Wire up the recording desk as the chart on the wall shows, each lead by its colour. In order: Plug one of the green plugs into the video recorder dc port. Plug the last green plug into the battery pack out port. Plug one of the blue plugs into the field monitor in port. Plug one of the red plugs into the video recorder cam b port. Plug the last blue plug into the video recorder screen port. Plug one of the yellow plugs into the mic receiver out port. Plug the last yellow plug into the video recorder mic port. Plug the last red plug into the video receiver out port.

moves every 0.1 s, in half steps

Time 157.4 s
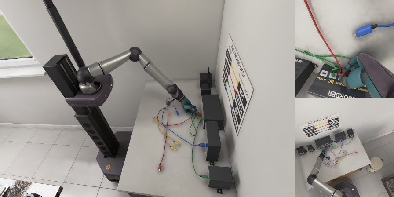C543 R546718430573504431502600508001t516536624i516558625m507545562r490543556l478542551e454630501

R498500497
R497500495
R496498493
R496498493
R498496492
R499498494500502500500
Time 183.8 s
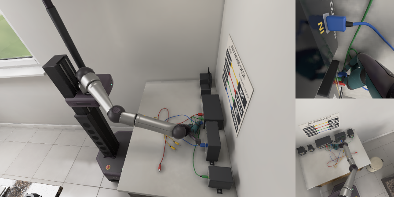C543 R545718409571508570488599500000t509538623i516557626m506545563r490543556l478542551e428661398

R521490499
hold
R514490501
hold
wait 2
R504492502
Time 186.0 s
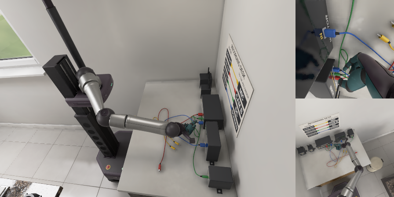C543 R535708402572517568483598494014t515527624i515567625m507544574r490540566l479539560e416652387

R438446514470500532500
R438452514470500532500
R441454515470500532500e496390493
R443458514472500531500
R450464514475500527500
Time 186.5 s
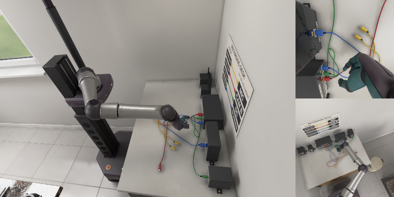C543 R523699404565545561463589474014t515527624i515567625m507544574r490540566l479539560e412630383

R460474511480500521500
R474482507488500515500
hold
hold
R497498502498498501500
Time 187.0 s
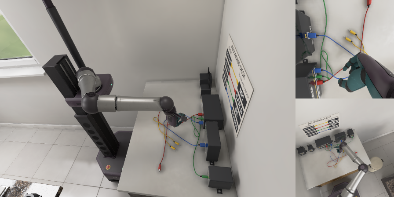C543 R518696405560556557454582467014t515527624i515567625m507544574r490540566l479539560e412622384

hold
hold
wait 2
R499498503
R500498504
hold
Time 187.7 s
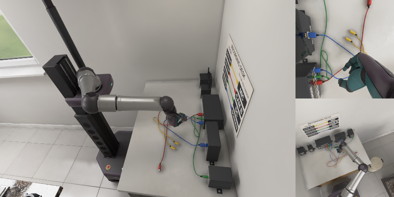C543 R518696405560557557454582466014t515527624i515567625m507544574r490540566l479539560e413622384

hold
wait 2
Rt500496501i499505502
Rt500484502i499518502
Rt500471501i500530500
Rt500468498i500531497
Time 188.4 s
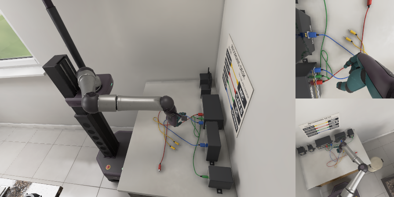C543 R518696405560557557454582466039t515511627i514586627m507544574r490540566l479539560e413622384

Rt500477496i501520496
hold
hold
hold
hold
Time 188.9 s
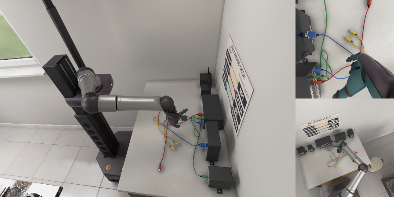C543 R518696405560557557454582466072t515488623i515606623m507544574r490540566l479539560e413622384

R495486499495500503500t500510502i500490502
R490476495489500505500t500516500i499481497
R485474491480500510500t500516497i499483495
R479482489472502512500t500512492i500485485
R478490487469502514500t501512485i502489486
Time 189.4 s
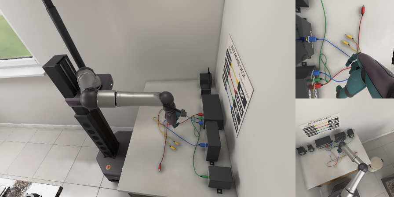C543 R516693403557565550450576458039t515508618i515580614m507544574r490540566l479539560e413616385

R477496486467500515500t501510486i502490490
R476502484467500515500t501511491i501490497
R476508484466500514500t501511496i501495499
R477510486466500514500t501506499i501495500
R477514486464500515500i500499500
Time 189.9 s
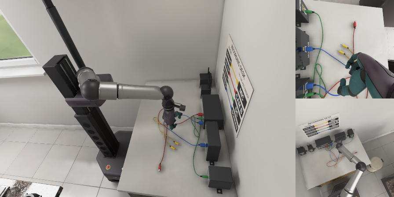C543 R511695399550580533443559442018t517524606i517569607m507544574r490540566l479539560e417607390

R476516484463502513500t500502499i501494498m500500499r500500498l500500498
R476518484463502513500t499500500i500497500m500500501r499500500l501500500
R476520484465502512500t500503500r500500501
R477522486465500512500i500498500m499500500r500500501l500500501
R477524486465500512500t501509497i501491497m500500497r500500498l500500498
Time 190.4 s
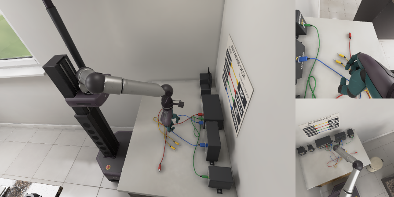C543 R507700395543590512439538431012t517527606i518565607m506544574r490540566l479539560e423603395

R477528486464500510500t500502499i500497499m500500499r500500499l500500499
R476532487464502510500t500500501i499503501m500500501r500500501l500500501
R476536487464502510500r500500501
R474542485464502510500l500500501
R476548484464500510500
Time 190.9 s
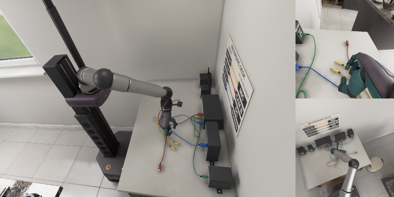C543 R502707391536593489436516424011t517528607i517566607m506544574r490540566l478539560e430603401

R477552486466500509500
R482556490471500506500
R486552492479500504500
R490544495487500501500
R493528497
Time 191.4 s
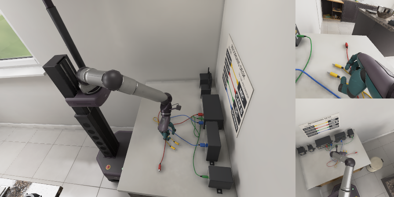C543 R499718388533591474436501423011t517528607i517566607m506544574r490540566l478539560e438610406

hold
R498504501498500501500
hold
hold
hold
